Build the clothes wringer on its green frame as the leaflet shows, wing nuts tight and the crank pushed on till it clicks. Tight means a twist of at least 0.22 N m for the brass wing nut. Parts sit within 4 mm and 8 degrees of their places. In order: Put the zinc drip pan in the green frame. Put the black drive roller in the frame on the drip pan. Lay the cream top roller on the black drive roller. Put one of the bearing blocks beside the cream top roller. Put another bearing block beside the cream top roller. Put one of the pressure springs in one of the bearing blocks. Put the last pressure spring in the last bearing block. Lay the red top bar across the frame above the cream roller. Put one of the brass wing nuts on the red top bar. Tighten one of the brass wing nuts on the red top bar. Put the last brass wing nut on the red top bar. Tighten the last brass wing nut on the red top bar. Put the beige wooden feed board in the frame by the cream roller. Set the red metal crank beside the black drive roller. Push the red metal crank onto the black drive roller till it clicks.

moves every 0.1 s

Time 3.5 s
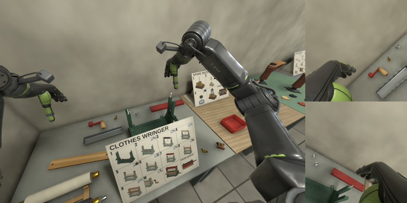C540 R521561366500600500473500596096t515488623i521606624m504606625r487607622l472604602e582557320 L404574327500600500528499404096t515512623i521394624m504394625r487393622l472396602e388583255 E486540

B538475429
B535477434
B530481443
B525485454
B518489468
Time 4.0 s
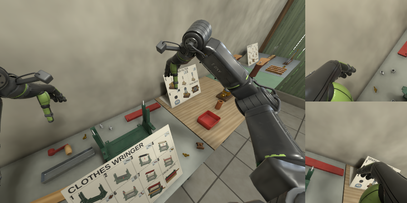C540 R520561365500600500472500596096t515488623i521606624m504606625r487607622l472604602e584557319 L404573326500600499528499404096t515512623i521394624m504394625r487393622l472396602e388583257 E486540

R498497496 B509494483
hold
hold
hold
hold
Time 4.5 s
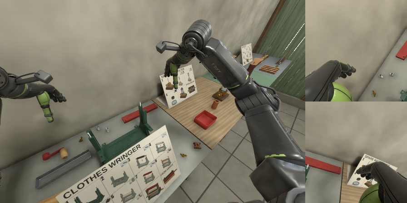C540 R520560365500600501472499596096t515488623i521606624m504606625r487607622l472604602e586557321 L404573327500600500528500404096t515512623i521394624m504394625r487393622l472396602e389583261 E486540

hold
hold
hold
hold
hold
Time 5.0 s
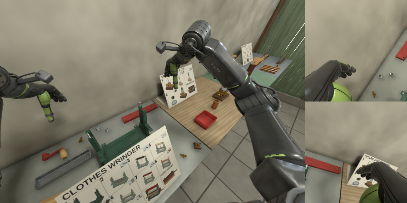C540 R520561365500600500472500596096t515488623i521606624m504606625r487607622l472604602e585557320 L404573327500600500528500404096t515512623i521394624m504394625r487393622l472396602e389583261 E486540

hold
R500499499
R498499499500499501500
R493500497499498503500
R488500493498498504500e498500501
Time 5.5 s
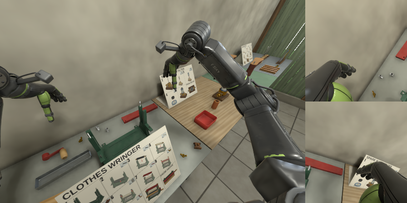C540 R518561365497600499471500596096t515488623i521606624m504606625r487607622l472604602e585557321 L404573327500600500528500404096t515512623i521394624m504394625r487393622l472396602e389583261 E486540

R484500490498497506500e500499500
R479500488497495508500e500498500
R475501485495494510500e500500500
R471500482494494512500e501499500
R468501477492494514500e500500500
